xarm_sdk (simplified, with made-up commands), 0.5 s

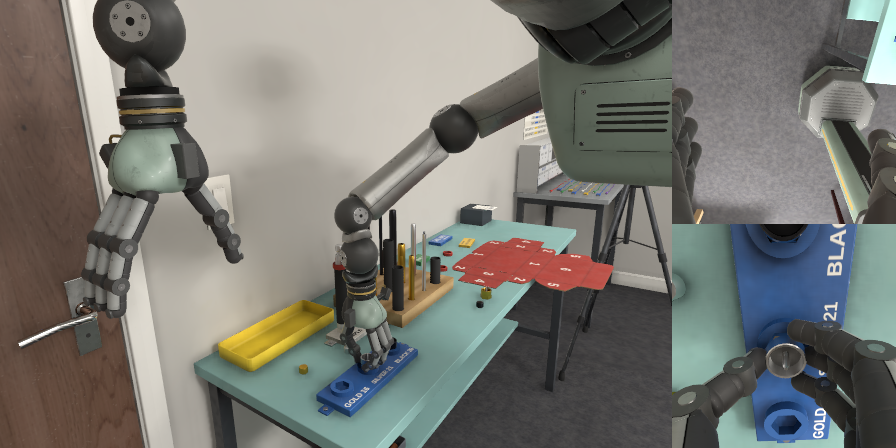R 483 -25 7, -2 -3 -100, -100 -5 3, 24, tips 0 -20 145, 23 12 145, 0 22 147, -23 12 145. L 407 419 368, 0 0 -100, 0 -100 0, 126, tips 0 76 145, 23 -74 147, 0 -74 147, -23 -74 147. Base. Camera 3 647 524, 61 -75 -26, -78 -62 -4
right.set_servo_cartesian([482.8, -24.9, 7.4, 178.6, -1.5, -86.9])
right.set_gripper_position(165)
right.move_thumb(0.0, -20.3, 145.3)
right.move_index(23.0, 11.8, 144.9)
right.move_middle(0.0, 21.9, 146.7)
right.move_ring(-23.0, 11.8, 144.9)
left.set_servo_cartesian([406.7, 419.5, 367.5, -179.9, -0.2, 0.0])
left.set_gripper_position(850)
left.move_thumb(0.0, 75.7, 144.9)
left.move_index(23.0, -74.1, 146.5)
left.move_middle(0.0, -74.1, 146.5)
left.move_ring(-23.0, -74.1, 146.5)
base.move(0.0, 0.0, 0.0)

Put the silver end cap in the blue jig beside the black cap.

right.set_servo_cartesian([482.9, -25.7, 8.2, 178.4, -1.6, -86.9])
right.set_gripper_position(189)
right.move_thumb(0.0, -22.3, 145.4)
right.move_index(23.0, 13.3, 144.9)
right.move_middle(0.0, 23.9, 146.9)
right.move_ring(-23.0, 13.3, 144.9)
left.set_servo_cartesian([406.8, 419.5, 367.5, -179.8, -0.3, 0.0])
